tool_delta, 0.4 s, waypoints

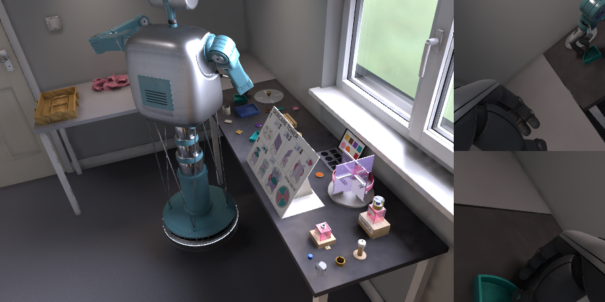R 9 1057 2063, 0 100 0, 66 0 75, 15, tips 15 32 124, 21 62 125, 4 63 125. L -432 780 2157, 0 100 0, -89 0 -45, 16, tips 15 -31 124, 21 -62 126, 4 -63 125. Base. Camera 1844, -5 58 81, 100 8 0

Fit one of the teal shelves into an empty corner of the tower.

R500500516500500500502t500498501i500501500m500500501 L500500500t500500500i500499500m500500500 B500500500
